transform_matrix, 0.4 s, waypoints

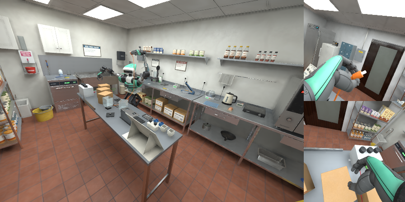R 468 -303 1193, -2 23 -97, 69 -70 -18, 31, tips 15 24 124, 24 70 125, 6 70 125, -10 41 66, -21 39 60. L 301 283 1672, 72 -57 -40, -70 -60 -39, 16, tips 14 -31 124, 23 -61 125, 6 -62 125, -10 -43 56, -22 -42 51. Base. Camera 1564 1535 1679, -77 -50 -38, -57 81 9
right matrix: 0.721 0.693 -0.019 0.468 0.678 -0.699 0.226 -0.303 0.143 -0.175 -0.974 1.193; gripper: 0.031; thumb: 0.015 0.024 0.124; index: 0.024 0.070 0.125; middle: 0.006 0.070 0.125; ring: -0.010 0.041 0.066; little: -0.021 0.039 0.060
left matrix: 0.020 -0.695 0.719 0.301 -0.559 -0.604 -0.568 0.283 0.829 -0.390 -0.401 1.672; gripper: 0.016; thumb: 0.014 -0.031 0.124; index: 0.023 -0.061 0.125; middle: 0.006 -0.062 0.125; ring: -0.010 -0.043 0.056; little: -0.022 -0.042 0.051
base: 0.000 0.000 0.000

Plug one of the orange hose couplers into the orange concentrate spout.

right matrix: 0.720 0.693 -0.018 0.467 0.679 -0.699 0.225 -0.301 0.143 -0.174 -0.974 1.194
left matrix: 0.020 -0.695 0.719 0.301 -0.558 -0.605 -0.568 0.286 0.830 -0.390 -0.400 1.672; gripper: 0.001; thumb: 0.017 -0.058 0.114; index: 0.021 -0.047 0.120; middle: 0.006 -0.049 0.119; ring: -0.011 -0.043 0.056; little: -0.021 -0.041 0.051
